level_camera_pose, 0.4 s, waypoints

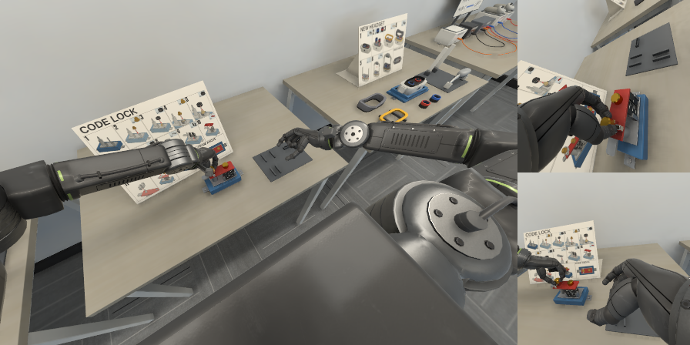R 78 430 378, -72 64 -28, -36 0 93, 32, tips 12 8 104, 12 70 105, 5 37 62, -8 34 55, -18 33 50. L -165 515 369, 0 100 1, -28 0 -96, 13, tips 16 -26 104, 20 -49 104, 10 -54 105, -8 -36 46, -19 -36 42. Base. Camera 623, 0 83 56, 100 0 0
R520607344428564472464500593032t500500500i500500500m500500500r500500500l500500500 L459629342500600501472500404013t500500500i500500500m500500500r500500500l500500500 B500500500

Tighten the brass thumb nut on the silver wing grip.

R519607344429564472464500593033l500500499 L459629342500600500475500403000t503475489i498508497m495517492
